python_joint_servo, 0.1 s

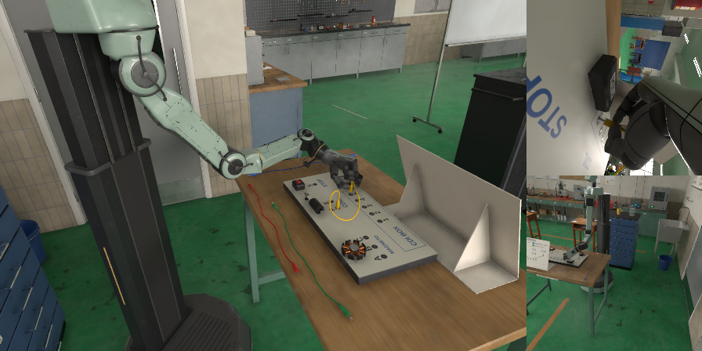R joints -60 29 66 -63 -76 8, 578 417 61, 50 -69 -53, 81 59 0, 0, tips 23 48 129, 24 72 131, 8 54 76, -14 52 67. Torso joints 680. Base. Camera 759 -650 700, -40 78 -48, 90 43 -5
arm.servo_j([-1.039, 0.504, 1.154, -1.093, -1.324, 0.140])
arm.gripper.move(0.000)
arm.move_thumb(0.023, 0.048, 0.129)
arm.move_index(0.024, 0.072, 0.131)
arm.move_middle(0.008, 0.054, 0.076)
arm.move_ring(-0.014, 0.052, 0.067)
torso.move(0.680)
base.move(0.000, 0.000, 0.000)

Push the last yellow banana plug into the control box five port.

arm.servo_j([-1.043, 0.509, 1.143, -1.094, -1.325, 0.147])
arm.move_thumb(0.024, 0.056, 0.124)
arm.move_index(0.026, 0.063, 0.126)
arm.move_middle(0.008, 0.054, 0.075)
